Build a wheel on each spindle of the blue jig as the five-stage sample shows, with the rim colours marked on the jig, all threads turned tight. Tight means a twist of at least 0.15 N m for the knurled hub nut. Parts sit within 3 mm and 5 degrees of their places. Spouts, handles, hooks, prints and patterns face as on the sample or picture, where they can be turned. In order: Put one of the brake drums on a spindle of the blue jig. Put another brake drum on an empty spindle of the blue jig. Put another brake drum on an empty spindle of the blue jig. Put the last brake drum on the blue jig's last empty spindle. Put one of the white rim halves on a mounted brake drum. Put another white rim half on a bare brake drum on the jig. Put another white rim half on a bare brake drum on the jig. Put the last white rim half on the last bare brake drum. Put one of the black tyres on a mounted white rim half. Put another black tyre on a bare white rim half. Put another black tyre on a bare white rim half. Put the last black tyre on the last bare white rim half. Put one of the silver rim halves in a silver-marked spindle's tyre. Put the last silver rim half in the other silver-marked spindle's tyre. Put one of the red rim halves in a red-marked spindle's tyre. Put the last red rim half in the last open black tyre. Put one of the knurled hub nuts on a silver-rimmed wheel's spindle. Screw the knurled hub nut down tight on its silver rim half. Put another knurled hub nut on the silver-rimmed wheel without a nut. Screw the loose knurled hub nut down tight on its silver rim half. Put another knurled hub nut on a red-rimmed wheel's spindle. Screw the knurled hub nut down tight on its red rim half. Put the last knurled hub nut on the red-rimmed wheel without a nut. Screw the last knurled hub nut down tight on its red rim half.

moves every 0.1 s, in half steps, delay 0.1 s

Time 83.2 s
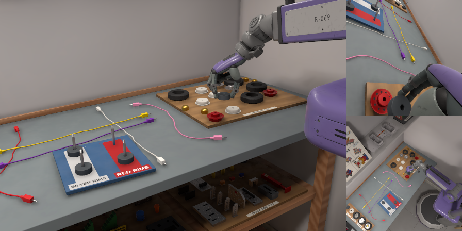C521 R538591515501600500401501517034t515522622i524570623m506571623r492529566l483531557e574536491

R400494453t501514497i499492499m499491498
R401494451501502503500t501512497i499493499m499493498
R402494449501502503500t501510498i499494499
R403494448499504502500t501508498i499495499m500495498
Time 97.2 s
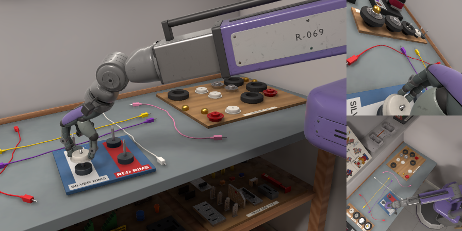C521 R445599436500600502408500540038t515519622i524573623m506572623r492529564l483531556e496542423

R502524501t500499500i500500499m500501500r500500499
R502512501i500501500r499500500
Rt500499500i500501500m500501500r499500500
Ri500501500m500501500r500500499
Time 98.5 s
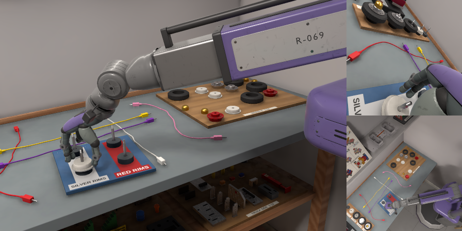C521 R445601436500600500408500540056t515512622i524582623m507583623r492531574l482531567e496545424

R524428534l501501502
R542446558r500500502
R555474578l500501502
R562492587
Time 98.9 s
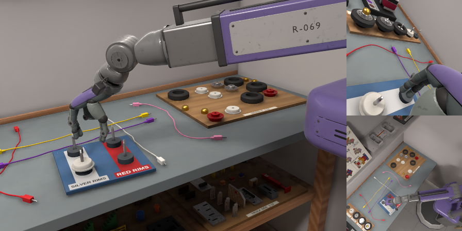C521 R451590445500600500408500540056t515512622i524582623m507583623r492531577l482531569e500535429

R566500587
R570504588500502500500
R573504587
R574502583
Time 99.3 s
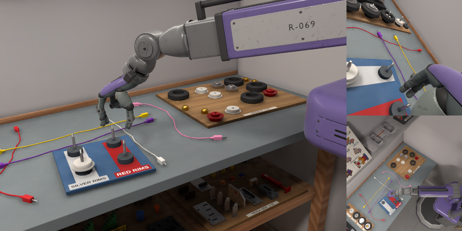C521 R465590463500600500409500540056t515512622i524582623m507583623r492531578l482532570e513535444

R576502582
R577504580
R578504579
R579504577
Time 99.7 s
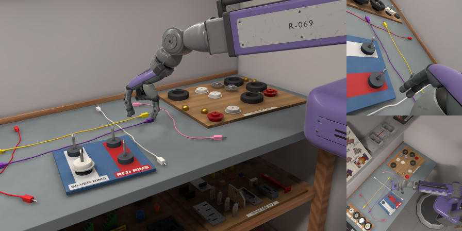C521 R480591480500600500409500540056t515512622i524582623m507583623r492531578l482532570e526535457

R582502574
R586502574
R585502571
R586504569500502500500
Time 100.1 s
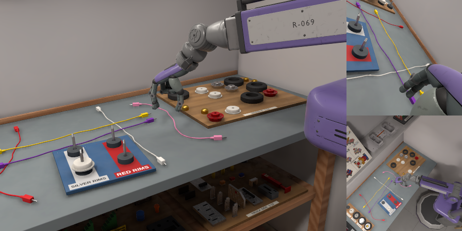C521 R497592495500600500409500540056t515512622i524582623m507583623r492531578l482532570e540536469

R589504566
R590502564
R592502564
R592504561
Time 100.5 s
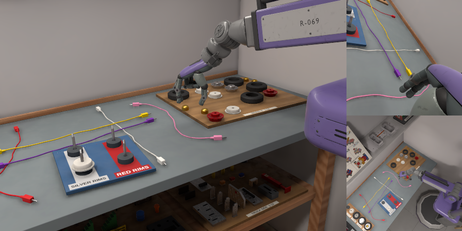C521 R515592509499600499409499541056t515512622i524582623m507583623r492531578l482532570e555537480

R595504559
R595506556501502498500
R594510553
R588518547
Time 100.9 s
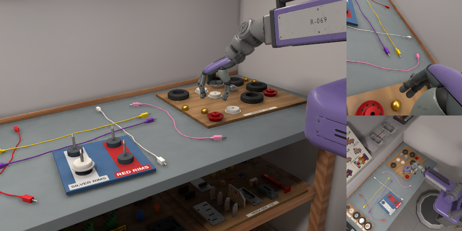C521 R535594521499600500409499542056t515512622i524582623m507583623r492531578l482532570e570538490

R577524538
R554526526
R531526514
R513516506
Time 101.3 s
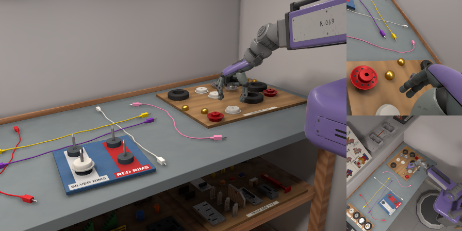C521 R549599528499600500409499542056t515512622i524582623m507583623r492531578l482532570e582542497

hold
hold
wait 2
R500500500
R498500499
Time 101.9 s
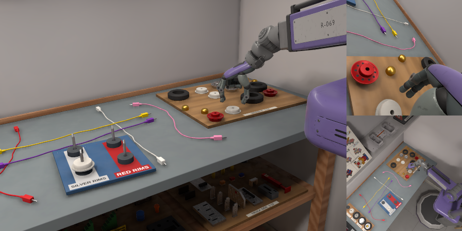C521 R550600529500600500409500542056t515512622i524582623m507583623r492531578l482532570e583543498

hold
hold
hold
R503508499
R504518498
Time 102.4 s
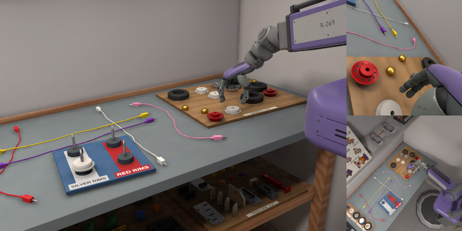C521 R550601529500600500409500542056t515512622i524582623m507583623r492531578l482532570e583544498

R503524499
R503528499t500502500i500497500m500497500
R500524500t500506500i500494500m500494500
R501516498t500509500
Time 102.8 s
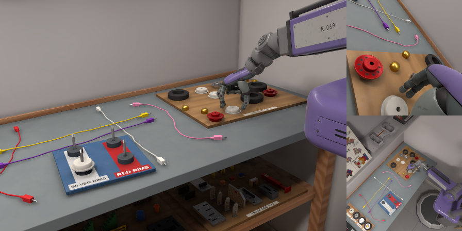C521 R550606529500600500409500542053t515513622i524581623m506581623r492531578l482532570e583548498

R501508498t500504500i500495500m500494499
Ri500495500m500495500
Rm500496500
Rt500502500
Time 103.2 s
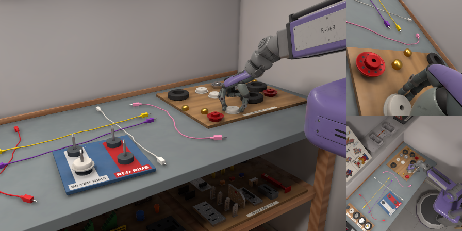C521 R550608529500600500409500542042t515518622i524575623m506575623r492531578l482532570e583550498

Rt500507499i499497500m500495499
Rt502523493i498489498m499487496r500499496l501500498
R500496500t503533488i498483496m499482493l502499496
R500480500t502526492i499486497m499486495r500499496
R495460497t502523494m500486496r500499496l502500496
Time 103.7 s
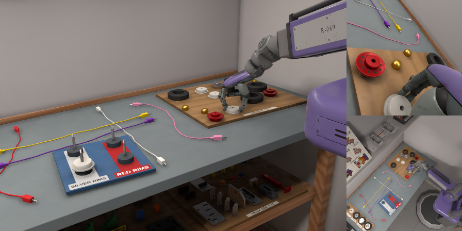C521 R550607529500600500409500542036t515520622i524571623m506572623r492531575l483531567e583549498

R479442485t501520495i499489498m500488497r500499496l502500496
R458432472t501515496i499491499m500490498r500499496l501499496
R435444460t500511497i499494499m500492498r500499496l501499496
R418462450t500508498i499495499m500494498r500499496l500500497
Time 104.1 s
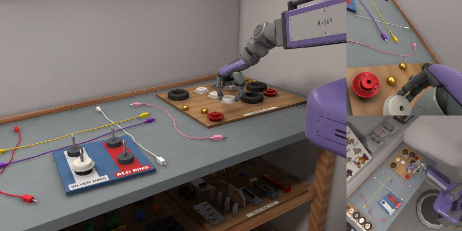C521 R544595525500600500409500542037t515519622i524571623m506572623r492529571l484530562e580541495

R410480445t500507499i499496500m500496499r500499496
R406490442t500507499i500497500r500500497
R405492441t500511498i499495499m500494498r500500497
R406494442t500510498i499496499m500495498l501501499
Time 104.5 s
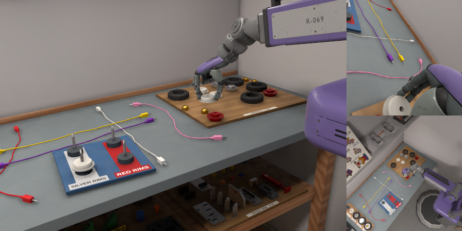C521 R524592514501600500409500542038t515518622i524571623m506572623r492529567l483530559e565536485

R406494442t500508499m500496499l501501500
R408494444t501511499m500495499r499501498
R406494442t501515497i500494499m500492498r499501498
R406494442499498502500i500493499r500500497l500499500
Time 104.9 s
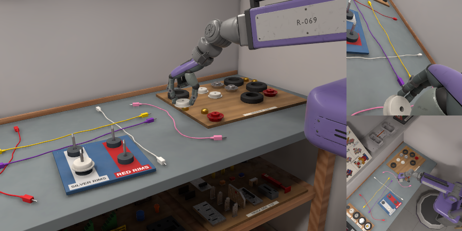C521 R504591502500600500409500542038t515518622i524571623m506572623r492529566l483531558e549535476

R408494444t501514497r500500497l500500499
R408494444t501512498i499494499m500493498
R408494444t501511498i499495499
R406492442t501510498m499494498
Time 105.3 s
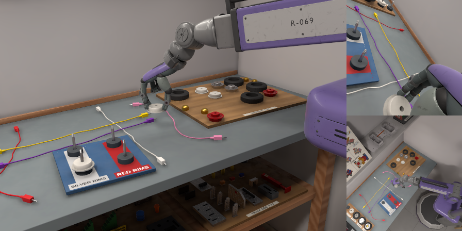C521 R484590490500600500409500541038t515518622i524571623m507572623r492529564l483531557e532535467

R408492444i499496500
R408492444
R408494444t501512498i499494500m500493499
R408494444t501510498i499495499m500494499
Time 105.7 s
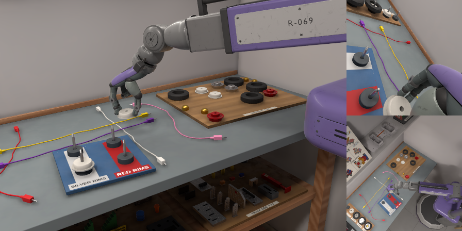C521 R464588478500600500409500541038t515518622i524571623m506572623r492529564l483531556e515534459

R408494444t501508499i500496499m500495499l501500501
R410494445t501506499i500497499m500496499r500501500l501500503
R413496447t500505499i500498500m500497499r500500502l501500504
R423498453r499500503l500500505
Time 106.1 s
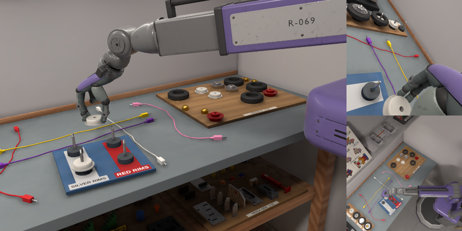C521 R445588466500600500409501541039t515518622i524571623m506572623r492529565l483531558e497534450

R444502465t500508499i499497500m500496499
R464506478t500507499
R484504488t500506499l501500502
Rt500504499i500498499m500497499r500501500l501500502
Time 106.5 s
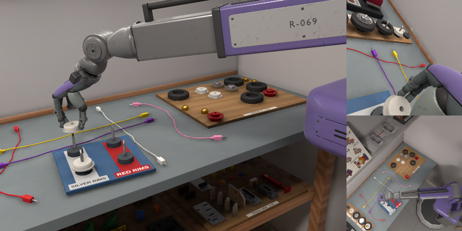C521 R433589459500600500409500541039t515518622i524571623m506572623r492529569l483531561e484535444

Rr500500501l501500503
Rt500504500r500500502l500501504
Rt500509499i500496500m500496499
Rt501515497i499494499m500493498r500500498l501500501
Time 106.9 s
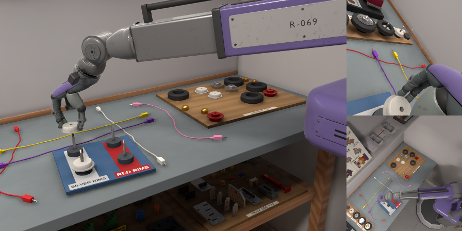C521 R433589459500600500409500541039t515517622i524571623m506572623r492530571l483531563e484535444

Rt501520495i499491499m500490497r500499496l501500498
R503496502t501517497i499492499m500491498l501500496
Rt501514497i499493499m500492498r500499496l501500496
Rt501511498i499495499m500493498r500499496l501500497
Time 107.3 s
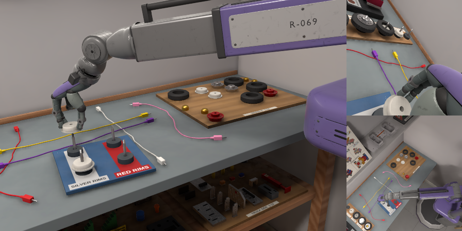C521 R433589459500600500409500541037t515519622i524571623m506572623r492529569l483531561e484535444

Rt500508498i499496499m500495498r500500496l501500498
Rt500506499i500497500m500496499r500501498l501500500
R503504499t500505499i500498500m500497499r500501500l501500503
R501514498502500501500t501510499i499496500m500495499
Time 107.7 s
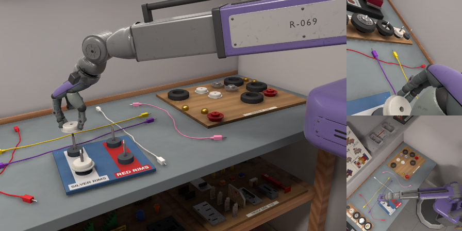C521 R433589459500600500409500541038t515518622i524571623m506572623r492529566l483531558e484535444

R501520498t500508499m500495499l500500502
R503522499t500507499i499497499m500496499
R503522499t500505499i500498499r499500500l500500502
R503522499t500504499m500497499r499501501l501500503
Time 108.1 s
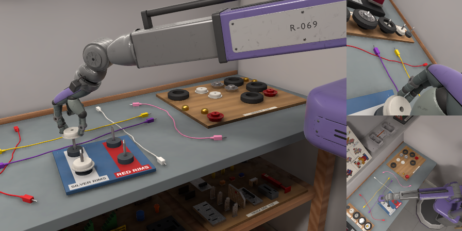C521 R433594459500600500409499541039t515518622i524571623m506572623r492529567l483531560e484538443

R503526499t501506499r499501502l501500504
R502532501t501511499i499496500m500495499l501500502
R502534501t500505499i500498500m500497499r500500499l501500500
R502528501t500499500i500499500m500499500l500500498
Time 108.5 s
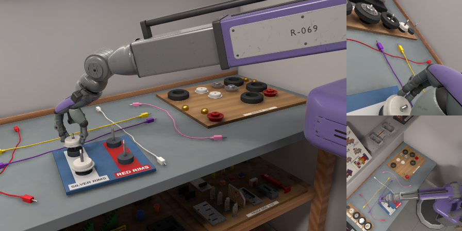C521 R433600459500600500409499541038t515518622i524571623m506572623r492530570l483531562e484544443

R503518499i500501500m500501500l500500499
Rt500499500
Rt500499500i500502500m500501500
Rt500498500m500502500
